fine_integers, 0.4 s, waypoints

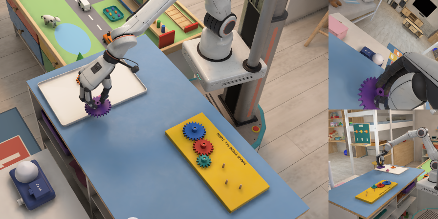R 699 220 103, 1 0 -100, 98 18 1, 13, tips 22 47 176, 34 84 178, 8 79 178, -14 60 80, -31 60 72. Camera 949 1374 1455, -28 -58 -77, -93 37 5
69918,21981,10251,20019,24116,12,1305,2195,4707,17627,3429,8383,17827,840,7902,17759,-1410,6026,7996,-3131,5977,7244

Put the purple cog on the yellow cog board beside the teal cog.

59994,32661,10459,19214,24853,161,0,2293,5800,17329,3290,7715,17626,825,7458,17570,-1428,6060,7990,-3079,5977,7230
